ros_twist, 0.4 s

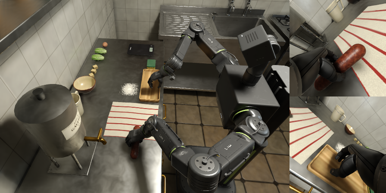R 470 -177 987, 0 0 -100, 100 0 0, 30, tips 13 18 105, 18 61 105, 3 61 105, -10 61 102, -23 63 92. L 549 173 919, 0 0 -100, -100 0 0, 34, tips 13 -15 104, 18 -62 105, 3 -62 105, -11 -63 102, -24 -60 92. Base. Camera 465 654 1759, 6 -69 -72, -100 -10 1

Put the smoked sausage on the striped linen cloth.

right_twist: {linear: {x: 0.000, y: 0.000, z: 0.000}, angular: {x: 0.00, y: 0.00, z: 0.00}}
right_gripper: {position: 0.031}
right_thumb: {thumb_x: 0.000, thumb_y: 0.000, thumb_z: 0.000}
right_index: {index_x: 0.000, index_y: 0.000, index_z: 0.000}
right_middle: {middle_x: 0.000, middle_y: 0.000, middle_z: 0.000}
right_ring: {ring_x: 0.000, ring_y: 0.000, ring_z: 0.000}
right_little: {little_x: 0.000, little_y: 0.000, little_z: 0.000}
left_twist: {linear: {x: 0.002, y: -0.002, z: 0.035}, angular: {x: 0.00, y: 0.00, z: 0.00}}
left_gripper: {position: 0.017}
left_thumb: {thumb_x: 0.001, thumb_y: -0.007, thumb_z: -0.004}
left_index: {index_x: -0.002, index_y: 0.013, index_z: -0.003}
left_middle: {middle_x: 0.000, middle_y: 0.008, middle_z: -0.003}
left_ring: {ring_x: 0.000, ring_y: 0.005, ring_z: -0.003}
left_little: {little_x: 0.000, little_y: 0.000, little_z: 0.000}
cmd_vel: {linear: {x: 0.000, y: 0.000}, angular: {z: 0.000}}
